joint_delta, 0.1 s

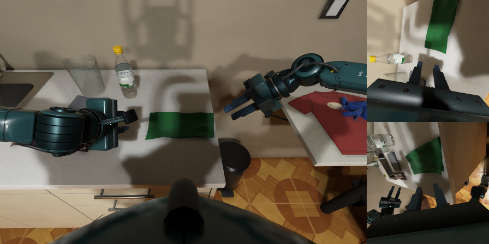R joints 93 55 -107 96 -46 49 24, 481 -145 1038, 2 72 -69, -7 -69 -72, 29. L joints 104 56 -122 140 -151 64 10, 434 167 1048, 71 -15 -69, -69 0 -72, 28. Torso joints 481. Base. Head 0 48. Camera 108 1 1407, 67 0 -74, 0 -100 0

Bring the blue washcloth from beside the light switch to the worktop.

R499501500500501500499500 L500498500500500501501500 B501495500 E500500
